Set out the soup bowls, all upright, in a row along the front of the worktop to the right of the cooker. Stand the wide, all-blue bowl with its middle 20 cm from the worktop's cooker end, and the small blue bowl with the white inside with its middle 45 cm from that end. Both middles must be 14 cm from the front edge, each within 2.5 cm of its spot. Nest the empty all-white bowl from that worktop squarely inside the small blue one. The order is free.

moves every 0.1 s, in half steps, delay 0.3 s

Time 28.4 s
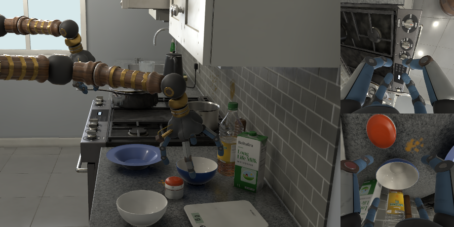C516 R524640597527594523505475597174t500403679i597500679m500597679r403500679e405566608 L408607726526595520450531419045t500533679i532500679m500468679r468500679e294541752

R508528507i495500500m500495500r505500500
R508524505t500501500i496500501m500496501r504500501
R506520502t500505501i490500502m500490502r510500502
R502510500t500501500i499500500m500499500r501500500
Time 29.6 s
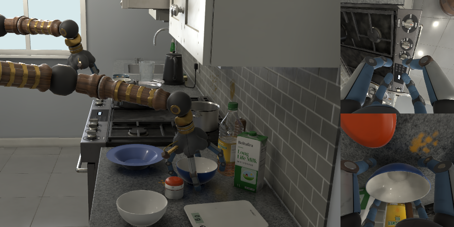C516 R529652600527593523505475597150t500415678i584500679m500584679r415500679e408573604 L408607726526595520450531419045t500533679i532500679m500468679r468500679e294541752

Rt500503500i494500500m500494500r505500500
Rt500503500i494500500m500500501r505500500
Rt500504500i494500500m500501500r505500500
Rt500504500i495500500m500501500r500500501 L498498496
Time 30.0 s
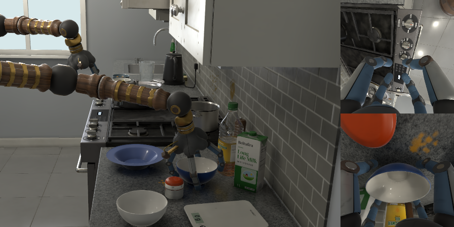C516 R529652600527593523505475597142t500418679i578500678m500580678r421500679e408573604 L408607726526595520450531419045t500533679i532500679m500468679r468500679e294541752

Rt500504500i495500500r499500500
Rt500499500i495500500
Rt500503500i494500500m500492500r508500500
Rt500509500i487500499m500484500r516500499
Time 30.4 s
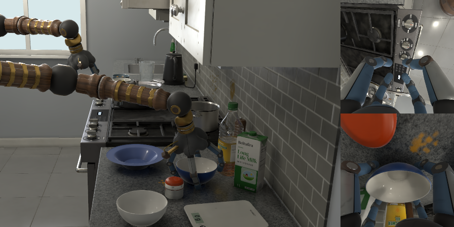C516 R529652600527594523505475597139t500422678i573500679m500581679r422500679e408573604 L408607726526595520450531419045t500533679i532500679m500468679r468500679e294541752

Rt500514499i482500498m500479499r522500498
Rt500513500i481500498r520500498
R496492498t500511500
R496482498
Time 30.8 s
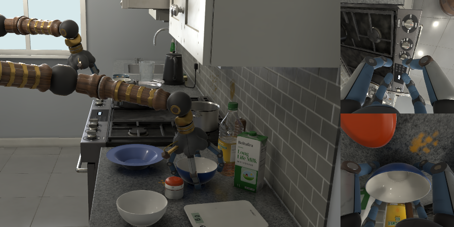C516 R529652600527594523505475597135t500424678i570500679m500578679r424500679e408573604 L408607726526595520450531419045t500533679i532500679m500468679r468500679e294541752

R498470498m499480499
R498460498
R498456498
R498462498
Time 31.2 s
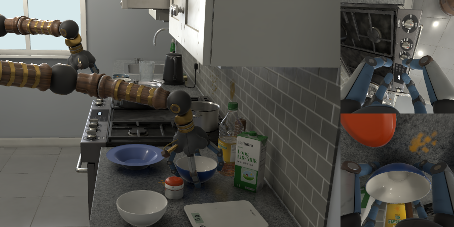C516 R528649600527593523505475597133t500425678i570500679m500578679r425500679e407571605 L408607726526595520450531419045t500533679i532500679m500468679r468500679e294541752

R498476496
R498488496
Rm500481499r519501499
hold
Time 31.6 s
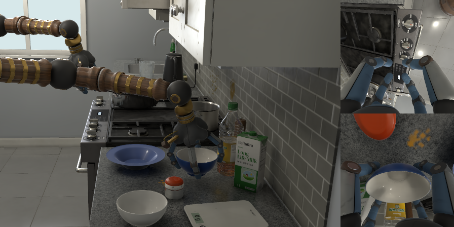C516 R528642600527593523505475597133t500425678i570500679m500578679r425500679e407568606 L408607726526595520450531419045t500533679i532500679m500468679r468500679e294541752

hold
R490484493500502500500
R481470489500506500500
R459460479500512500500
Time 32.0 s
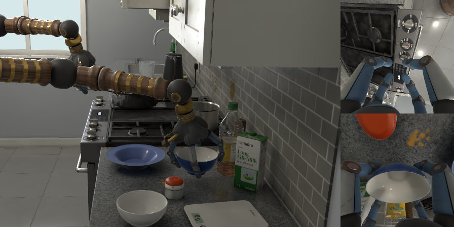C516 R529642600527593523505475597133t500425678i570500679m501578679r425500679e407567606 L408607726526595520450531419045t500533679i532500679m500468679r468500679e294541752

R436460467500520502500
R419470458498526502500e445498544
R411484454498530502500e437510544
R411494454498532502500
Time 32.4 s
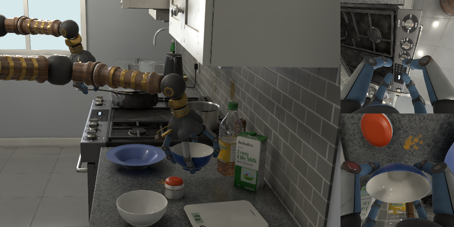C516 R520635596529593521514474596133t500425678i570500679m501578679r425500679e400564613 L408607726525595520450531419045t500533679i532500679m500468679r468500679e294541752

R413498454498532502500
R411500454500532502500
R409504454500532502500
R411518454500528502500
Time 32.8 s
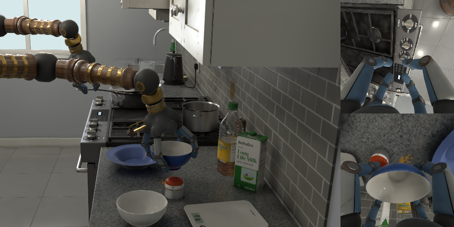C516 R501633586533594513536475590133t500425678i570500679m501578679r425500679e384566623 L408607726526595520450531419045t500533679i532500679m500468679r468500679e294541752

R415536456500524500500e441532518
R440552468498518500500
R467562480498510502500
R487552489
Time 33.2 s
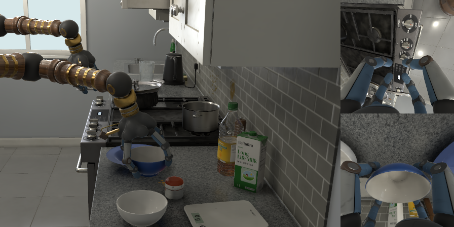C516 R482637576536593506555474580133t500425678i570500679m501578679r425500679e370569629 L408607726526595520450531419045t500533679i532500679m500468679r468500679e294541752

R496536496
R498524500
R498520498t500508500i486500499m499485500r514501499
Rt500503500i495500500m500495500r505500500
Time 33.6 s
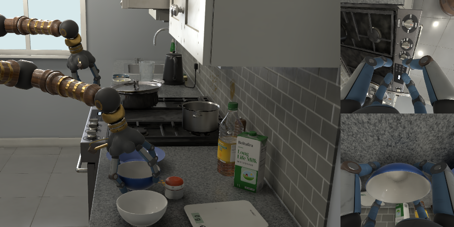C516 R478649574535593504558475577133t500425678i570500679m501578679r425500679e367575628 L408607726526595520450531419045t500533679i532500679m500468679r468500679e294541752

Rt500499500i501500500m500501500r499500500
R498498498t500499500i501500500m500501500r499500500
Rt500498500i501500500m500501500r499500500
Rt500498500i502500500m500502500r498500500
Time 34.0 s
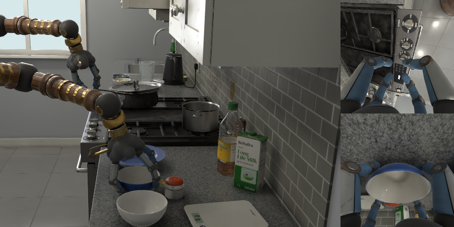C516 R478652574535594504558475577136t500424678i571500679m501579679r424500679e367577628 L408607726526595520450531419045t500533679i532500679m500468679r468500679e294541752

Rt500495500i507500500m500505500r495500500
Rt500488500i516500500m499512500r488500500
Rt500485500i519500500m499515500r484500500
Rt500490500m499510500r488500500
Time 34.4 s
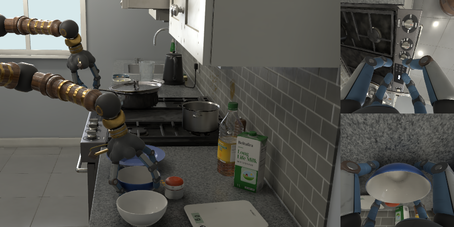C516 R478652574535594504558475577142t500421678i574501679m501582679r421500679e367577628 L408607726526595520450531419045t500533679i532500679m500468679r468500679e294541752

Rm500503500r494500500
Rm500499500r499500500
hold
Rm500499500
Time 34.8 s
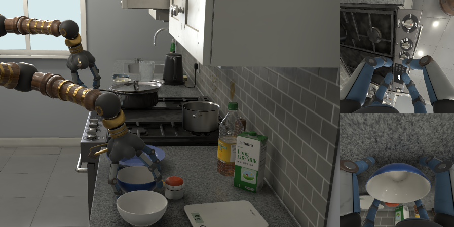C516 R478652574535594504558475577168t500407679i592501679m500595679r407500679e367577628 L408607726526595520450531419045t500533679i532500679m500468679r468500679e294541752

hold
hold
R494486498t500496500i504499500m500503500r497500500
R488470497
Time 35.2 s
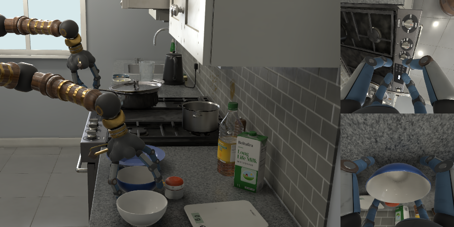C516 R478652574535594504558475577167t500407678i593501679m500594679r407500679e367577628 L408607726526595520450531419045t500533679i532500679m500468679r468500679e294541752

R478450494e487480509
R473432490e485474511
R476420472i501500500
R483422451
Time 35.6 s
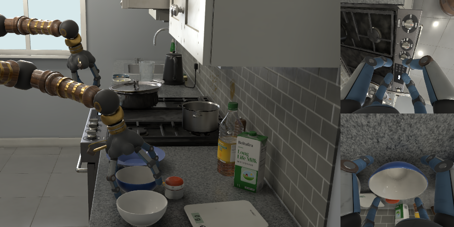C516 R476646574535594504558475577173t500404679i596500679m500596679r404500679e365574629 L408607726526595520450531419045t500533679i532500679m500468679r468500679e294541752

R497444426
R513470407
R525492400500500506500e593498460
R531506402499500514500e604504449
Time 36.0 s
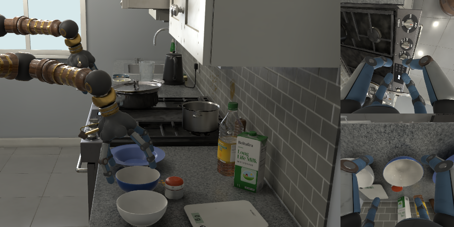C516 R472630564535593504558475577174t500403678i597500679m500596679r404500679e369566629 L408607726526595520450531419045t500533679i532500679m500468679r468500679e294541752

R531514408498500522500
R530514416496500528500
R527512428496500530500
R522512437496502530500
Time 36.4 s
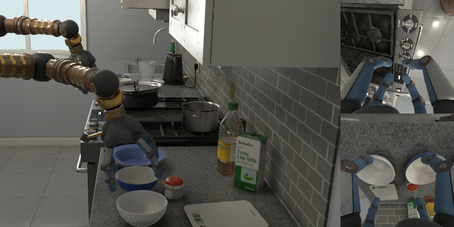C516 R478631543525597503560482578174t500403678i597500679m500596679r404500679e392565619 L408607726526595520450531419045t500533679i532500679m500468679r468500679e294541752

R517508451496502524500
R510506467499500516500
R503502482499500508500
hold
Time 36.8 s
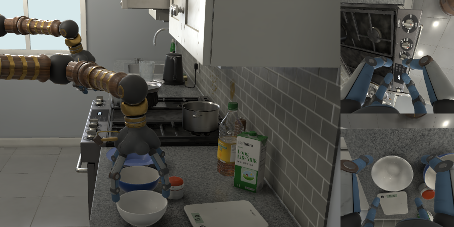C516 R483634529504600500563498578174t500403678i597500679m500596679r404500679e409564605 L408607726526595520450531419045t500533679i532500679m500468679r468500679e294541752

hold
hold
hold
hold
